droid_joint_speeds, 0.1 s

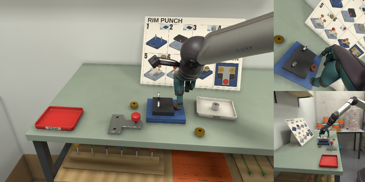R joints -2 64 47 73 92 -42 -110, 671 297 63, 0 0 -100, 99 16 0, 48, tips 15 5 124, 15 91 125, 6 44 74, -10 40 66, -21 39 60. Torso joints 705. Camera 57 288 444, 84 21 -50, 24 -97 -1

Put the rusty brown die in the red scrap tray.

[-0.04, 0.10, -0.09, -0.01, -0.13, 0.08, 0.13, 0.67, 0.000, 0.050, 0.001, 0.000, -0.062, 0.000, 0.000, 0.000, 0.000, 0.000, 0.000, 0.000, 0.000, 0.000, 0.000, 0.000]
